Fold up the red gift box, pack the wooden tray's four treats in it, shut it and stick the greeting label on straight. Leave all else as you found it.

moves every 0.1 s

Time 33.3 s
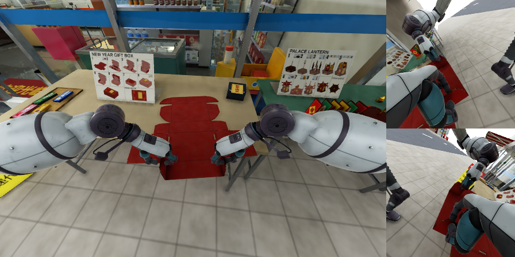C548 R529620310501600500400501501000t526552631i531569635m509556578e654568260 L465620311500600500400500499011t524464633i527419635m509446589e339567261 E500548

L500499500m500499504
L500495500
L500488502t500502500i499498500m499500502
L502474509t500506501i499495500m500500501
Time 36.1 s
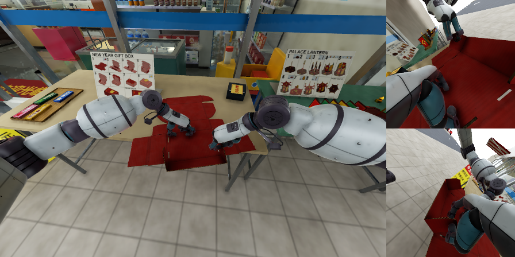C548 R528617328500597523400500499000t527552631i535569634m509556578e652570264 L482634359501600500400501499029t524476633i525408634m509446593e368582292 E500548

R501520524510500500500 Li499497503
R501520517508500500500t502513493i498486492
R501520512507501499500t500510495i498488493e500505497 Lt501501501
R501518508505501499500t499504498i498495498 Li499496504
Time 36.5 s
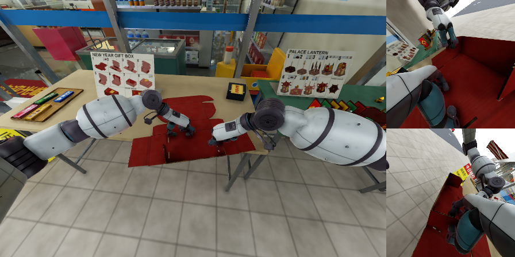C548 R528621338499594535400499499000t525551631i533569634m508557576e651572265 L482634359501600500400501499028t524476633i525408634m509446593e368582293 E500548

Rt499500500i499501501m500500502
Rt500499500i501500500
Ri501501500
Rt500499500i500501500 Lt501501501i499495504
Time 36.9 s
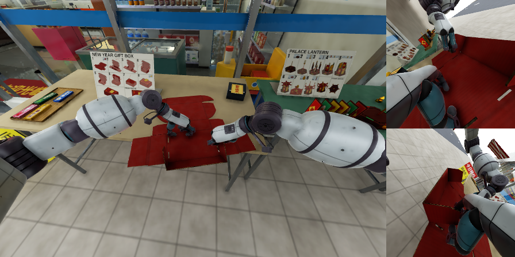C548 R529624338500593536400500500000t525550631i531570635m508557578e651572264 L482634358502600500400502499029t524476633i525409635m509446593e367582292 E500548

Rt500495500i499504500m500498504
Rt500490501i498508500m500499507
Rt499487502i496510501m500500507 Li499494504
Rm500500507
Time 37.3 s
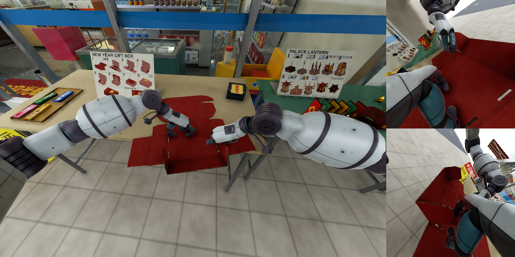C548 R529624338500593538400500500006t525541632i529578635m508556584e651573263 L482634358502600500400502499029t524476633i525409635m509446593e368582292 E500548

Ri497504500m500500507
Rt500498500m500499506 Li499493504
Rm500499504
R500499501t500499500i499500500 Li498493504
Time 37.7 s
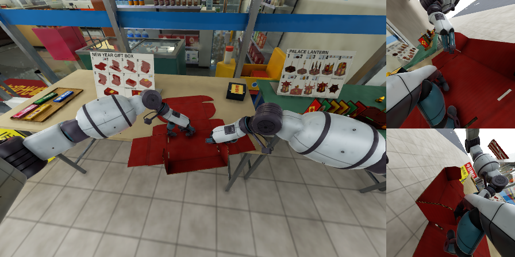C548 R529624338500593538400500500012t524536633i527582635m508555592e651573263 L482634358502600500400502500029t524476633i525409635m509446593e368582292 E500548

R500494501 Li498492504
R500479501
R500463502 L499509498
R500457502 L499495498
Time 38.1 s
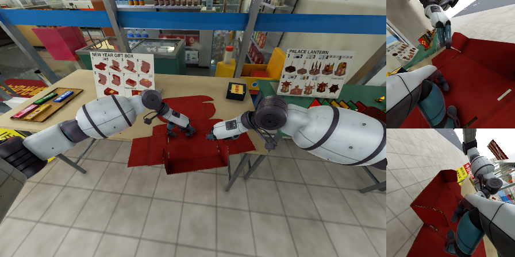C548 R529615338500592538400500500013t524535633i526582635m508554592e651570264 L482634358502600500400502500029t524476634i524408635m509446593e367582292 E500548

R501462504499500500500t500498500i500502500 L497481500i498492503
R509479521495500501500t500494501i499505500 L484479509500500500500t500500499i500498500
R517496538491500502500t500491500i499508500e493496515 L468486517500500499500i501505497
R519505548489500502500t500491502i499509500e489500519 L460494522500500498500t499500499i501506497e485491490
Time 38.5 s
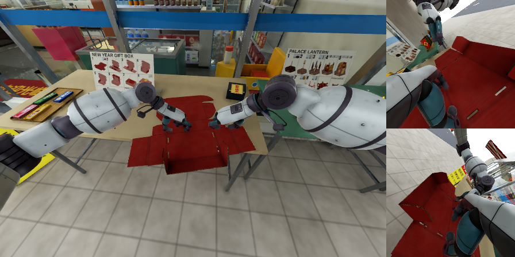C548 R532605346498595532400499499021t524529634i525587635m508554592e650566269 L474626362502600500400502500032t525477633i524403637m509446593e364578291 E500548

R519506550490500502500t500494500 L459495522500500497500t499500500
R520506548490500502500 L459494522500500497500i500502499
R521509546490500502500 L460496521500500497500
R518518541490500502500 L463502520500500498500
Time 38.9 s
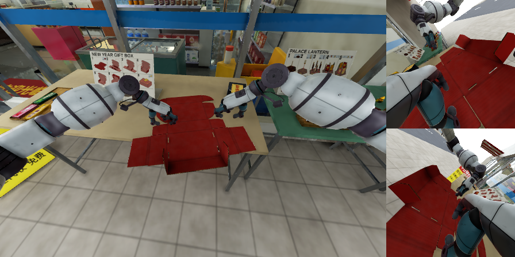C548 R541608366494598517400494499029t524524634i525593635m508554592e643568278 L457624371507600500400507500030t524477633i524407635m509446593e360576287 E500548

R514530534490500501500e479510522 L469508517500500498500
R509542521490500501500e482513516 L482508510
R504545509491500501500e485516509
R501530501495500501500
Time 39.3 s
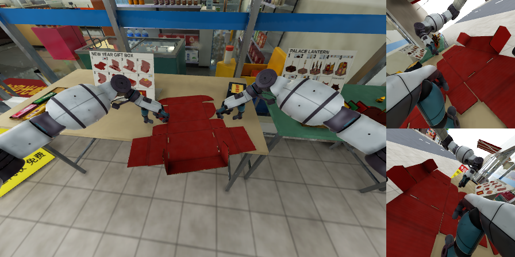C548 R545623375491600501400491500029t524524634i525593635m508554592e635574285 L449626375509600500400509500030t524477633i524407635m509446593e359577285 E500548

R500510499499500500500
hold
hold
hold
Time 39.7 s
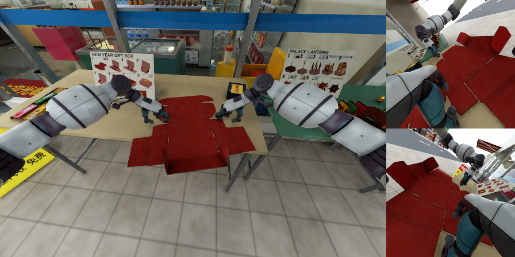C548 R545626375491600500400491500029t524524634i525593635m508554592e634576285 L449626375508600500400508500030t524477633i524407635m509446593e359577285 E500548

hold
hold
L500501500
R500500500
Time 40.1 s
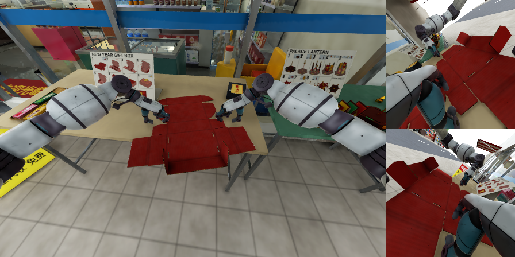C548 R545626375491600500400491500029t524524634i525593635m508554592e634576285 L449626376508600500400508500030t524477633i524407635m509446593e359577285 E500548

hold
hold
B500498502
B500492508
B500484516
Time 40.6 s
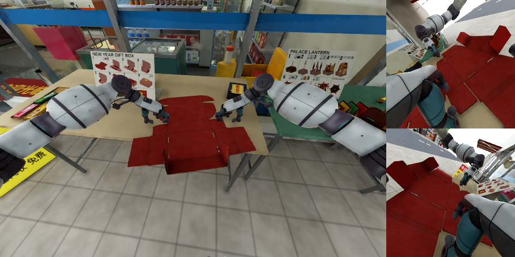C548 R545626375491600500400491500029t524524634i525593635m508554592e635576285 L449626375509600500400509500030t524477633i524407635m509446593e360577285 E500548

B500477523
B501472527
B501470529
B500470529
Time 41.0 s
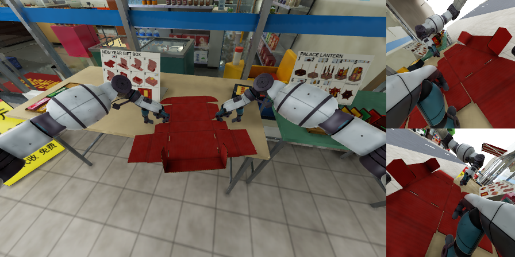C548 R545626375491600500400491500029t524524634i525593635m508554592e635576287 L449626376508600500400508500030t524477633i524407635m509446593e360577284 E500548

B500474526
B500481520
B500489511
hold
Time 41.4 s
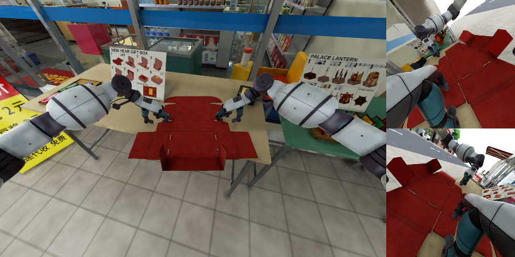C548 R545626375491600500400491500029t524524634i525593635m508554592e634576285 L449626376508600500400508500030t524477633i524407635m509446593e358577285 E500548

hold
hold
hold
hold
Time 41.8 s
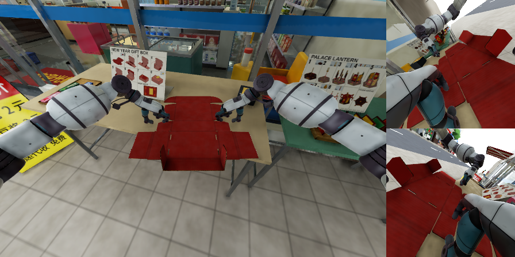C548 R545626375491600500400491500029t524524634i525593635m508554592e634576285 L449626375508600500400508500030t524477633i524407635m509446593e359577285 E500548

R502512498 L502513499
R503522496 L502524498
R502522497 L502524499
R501513500 L501513500
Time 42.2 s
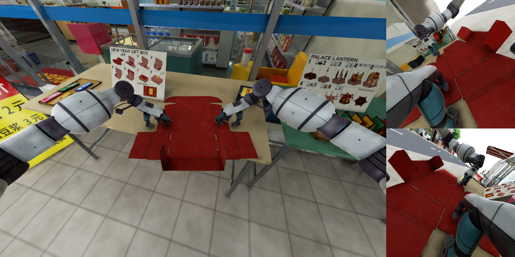C548 R546633374491600500400491500029t524524634i525593635m508554592e634578284 L450634375508600500400508500030t524477633i524407635m509446593e360580285 E500548

R500506500 L500506500
hold
hold
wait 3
R500501502 Lt501500502i500501501
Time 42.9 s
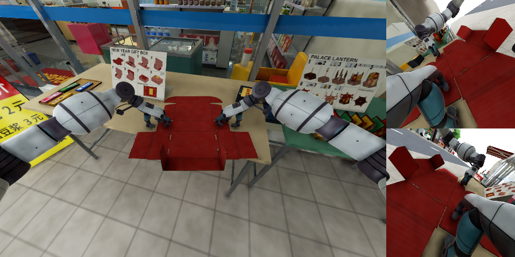C548 R546634374491600500400491500029t524524634i525593635m508554592e634579284 L450634375508600500400508500029t524476632i524407635m509446593e360580285 E500548

hold
hold
Lt501501501
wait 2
R500503501t501500500
R500505501
R500505500 Lt501501501
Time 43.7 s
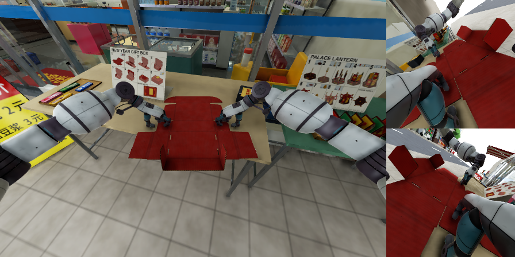C548 R546635375491600500400491500029t524524633i525593635m508554592e634579284 L450634376508600500400508500029t524476633i524408635m509446593e360580285 E500548

hold
Ri500499500
Li500499500
R499504500 L501506499
R496503500 L505504499
R493502501 L510502499
R492501501 L511502500t501501501
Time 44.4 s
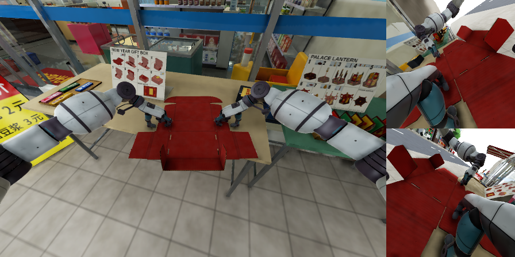C548 R544635375491600500400491500029t525524633i525592635m508554592e633580285 L452634375508600500400508500030t525476634i524407635m509446593e361581286 E500548

R493501500 L508502501
R495501500 L504501500
R498500500t499499500 L503501500
Lt499500500
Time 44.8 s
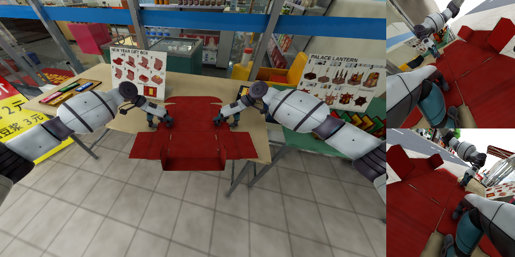C548 R543634374491600500400491500030t524522633i525592635m508554592e632580285 L454634375508600500400508500031t525478634i524407635m509446593e362581286 E500548

Lt499499499
Rt499501500
hold
R498500500 L502501500500501499500
R497497500500500503500t500502499 L503497500500501496500t499498499
R495493501500500506500 L505494500500500493500
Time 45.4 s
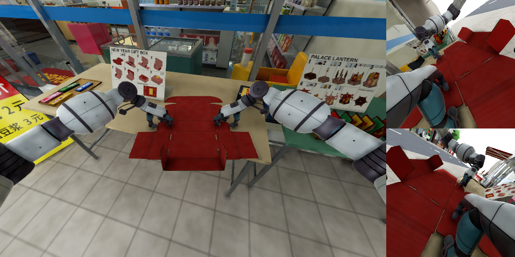C548 R542633374489599500401489500031t524522634i525592635m508554592e633580284 L454633375511599500401511500032t525478634i524407635m509446593e362581286 E500548

R496490500500500510500e503503495 L504490500500500490500e497503495
R496488499500500513500t499504498e504505492 L504487500500500487500t499496498e497505493
R495486499500500515500t499505497 L505485499500500485500t499495497i500501500e498508492
R493483500500500515500t499506497 L507484499500500486500t499494497
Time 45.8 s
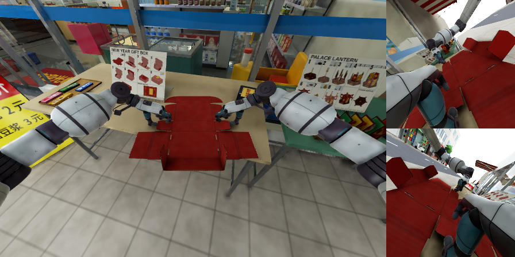C548 R542627375471596501404471501032t525521634i525592635m508554592e635582281 L454627375529596500404529500032t525479634i524407635m509446593e360584283 E500548

R488482499500499511500 L511483500500500489500
R484482499500499507500t499506497 L516482500499501492500t499494497
R485481501t500499500 L515481501
R482481500t500498501 L518481500500500499500t500499499
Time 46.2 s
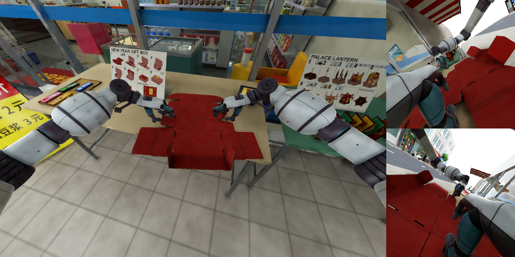C548 R535619374463593500407463500027t524526632i525592635m508554592e634583281 L461619375537593499407537500026t524473631i524408635m509446593e361585283 E500548

R476484499499500501500t500497502e494496510 L523484500t501500500
R472488500t500501501i500498500 L528488500t500501501i500502500
R470496500 L530496500t500499501i500502499m500500499e511500512
R470504501t501506499i501495499m500500498 L530504501t500496501i501505499m500500497e512502510
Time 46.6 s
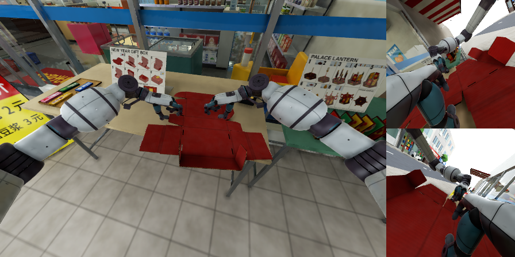C548 R523615374463593499407463500026t524526633i525590635m508554592e630583286 L473615375537593500407537500025t524473632i525410635m509445592e365585287 E500548

R472511500t500503500i500498500m500500501 L528510500t501490499i502509497m500501496e513506509
R475516500i500499500m500500501 L525515499t501490498i502510497m500500496
R480519500t501506499i501494499m500500498 L520518500t501491498i501507498m500500496
R485520500t500501500i500497500m500500501 L516520500t500493498i500505499m500500496
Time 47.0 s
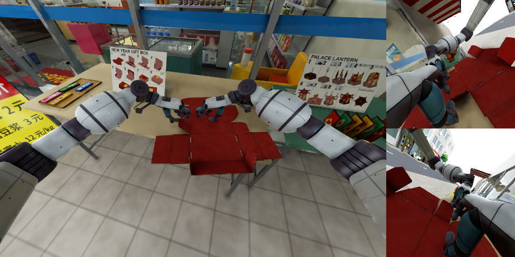C548 R513622375463593499407463500018t524531633i525585634m508554591e624587290 L483622375537593500407537500010t525463631i527420632m509446587e371588291 E500548

R490521499501500500500t500503500i500496500m500500501 L512521500t500494499i500504500m500500496
R492520499i500496501 L508520499i500504500m500500496
R495515500t500503500 L504515499t500494498i501505499m500500496
R498510500t500503500e499502500 L502509500i501504499m500500497
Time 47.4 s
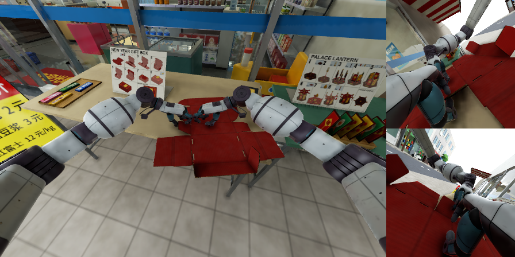C548 R510630374462593500407462500014t524533633i526581635m508554593e621591289 L486630375537593500407537500001t525457630i527426631m509446582e374592290 E500548

R500505500t500503500i500498500 L501504500t499506503i499495504m500501509
R501498500t499500500i500502500 L500498500t498510505i498491505m500500512
R503479500500500498500t500499500 L497479500500500502500t498513505i498489505m500500508e494485504
R506459500500500496500t500498500i500504500 L493460500500500504500t499507503i499494502m500499503e490474508
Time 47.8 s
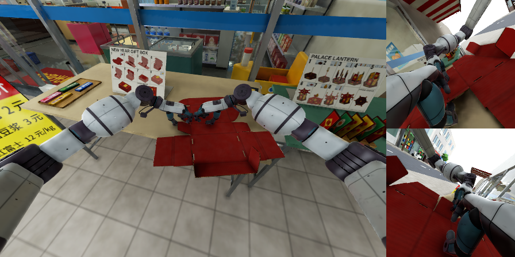C548 R511625374464593500407464500014t524534633i526582635m508554593e622589289 L485624375536593500407536501016t524468635i526417636m509446592e373591290 E500548

R510449500t500496500i499505500 L489450501t500507501i499493501e488473507
R512453496t500498500i500502500 L487455500t500506500i500497499e489479503
R506463480500500497500t500496500i499503500 L492466500t500502499i500499499
R500472464500500495500t500496500i500503500 L499480501498500501500t500499499i500500499
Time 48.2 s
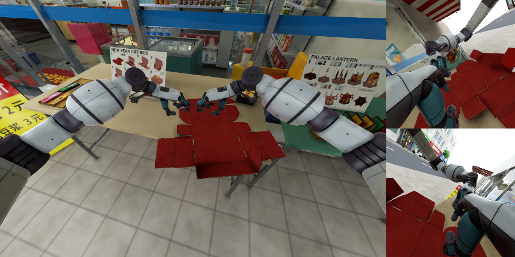C548 R514607369469595501405469500020t524530633i525586635m508554593e628579290 L481608375534594500406534500023t524473635i525413636m509446593e369581293 E500548

R495477455499500494500e521481489 L509490504492502504500t500501498i499497499
R495477454499500494500e519479490 L516493508486503507500t501504499i499494499
R494481453500500494500e516482491 L521495511482503509500
R492485451499500494500e513485492 L522496511481503509500
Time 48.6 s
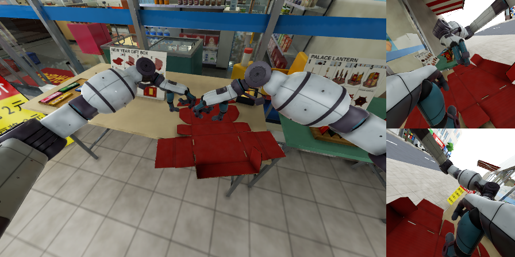C548 R512598348478598501402478501023t524528633i525588635m508554593e636570285 L488605377524595478403524498029t524476633i524408635m509446593e379576303 E500548

R490489450499499494500e510487494 L521498511481503509500
R488491450499499494500 L519500510482503510500
R487496449499500493500 L516509508482504510500
R488499450500500494500 L511516507482504509500
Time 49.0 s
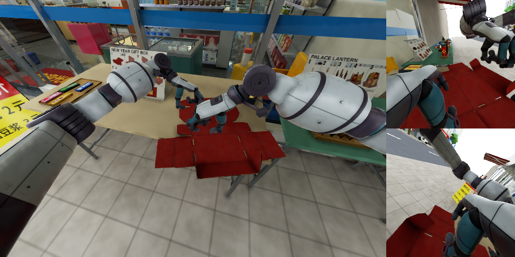C548 R508595327488599501401488501023t524528633i525588635m508554593e640566284 L494606380510587452401510498029t524476633i524407635m509446593e399571316 E500548

R489502450500499494500 L507520505482503509500
R490505449499499494500e500495502 L503520503484503509500
R491506449499500494500 L501513502490502506500
R493507452499500494500
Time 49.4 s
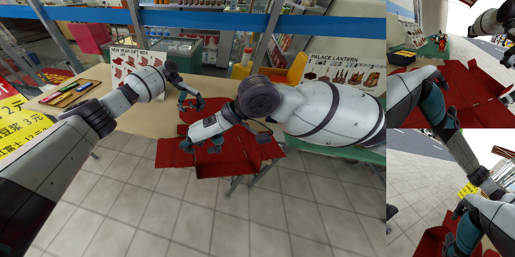C548 R504597304498600501400498501023t524528633i525588635m508554593e639564284 L495613380500576435400500500029t524476633i524407635m509446593e415571322 E500548

R496504470
R498501489
R500500500
hold
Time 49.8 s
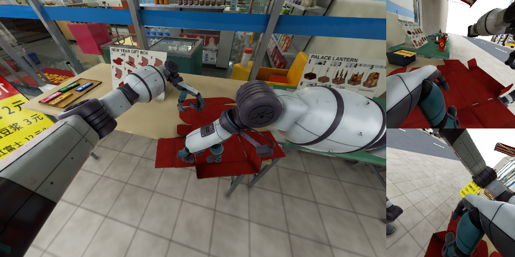C548 R504598299500600500400500500023t524528633i525588635m508554593e639565285 L495613380500576435400500500029t524476633i524407635m509446593e415571322 E500548

hold
hold
L499499499
R499500499
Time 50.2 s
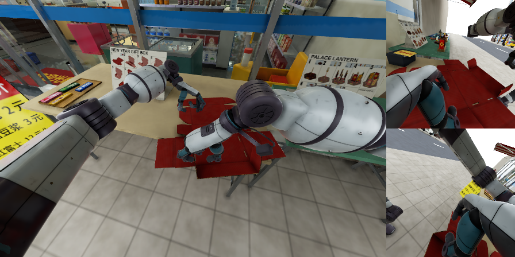C548 R504598300500600500400500500023t524528633i525588635m508554593e639565285 L495612380500577436400500500029t524476633i524407635m509446593e415571322 E500548

hold
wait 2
Lt500501501i500499503m500500501
Lt500506509i500491512m499499514
Lt500518518i502477518m498487538
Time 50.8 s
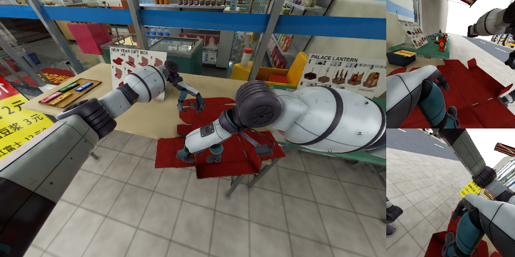C548 R503598299500600500400500500023t524528633i525588635m508554593e639565285 L495612380500576436400500500033t524478636i524404640m509446597e415571322 E500548

Lt498529517i503471514m497452555
Lt499528508i505478506m498429543
Lt498517501m499440520
Li503495499m500470503
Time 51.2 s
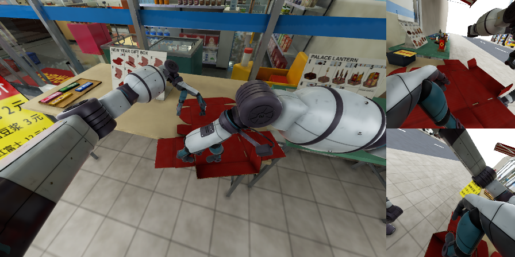C548 R503598299500600500400500500023t524528633i525588635m508554593e639565285 L495612380500576436400500500114t523510653i529373654m506380655e415571322 E500548

Lt498504499m500490499
hold
hold
Rt500498503i499503504m500500502
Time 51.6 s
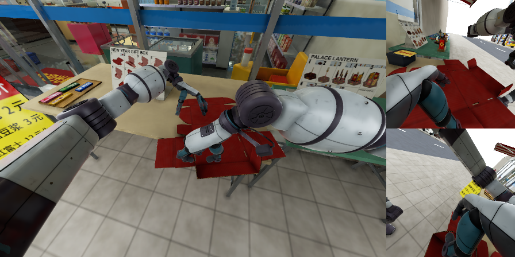C548 R503598299500600500400500500023t524528633i525589635m508554593e639565285 L495612380500576436400500500119t521514652i530372654m506370654e415571322 E500548

Rt500491512i499513514m499502518
Rt500479519i501528518m498523546
Rt501469516i503530513m498552555
Rt499469506i506522504m499563538
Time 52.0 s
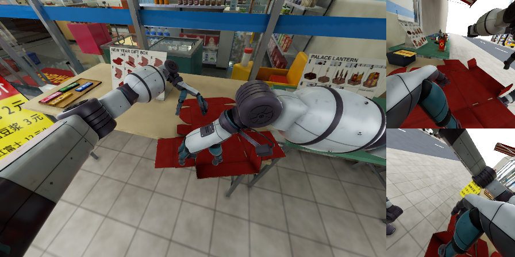C548 R503598299500600500400500500086t525500654i526622655m506590649e639565285 L495612380500576436400500500119t521514652i530372654m506370654e415571322 E500548

Rt497481500m500546514
Ri502505498m500525500
Rt498497499m500514500
Ri500503499
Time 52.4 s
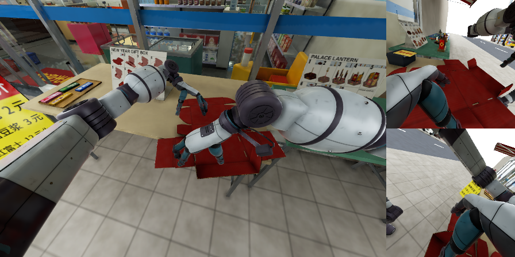C548 R503598299500600500400500500119t521487652i529625655m506629654e639565285 L495612380500576436400500500119t521514652i530372654m506370654e415571322 E500548

Le498495501
Le496488502
Le494482503
Le494479503
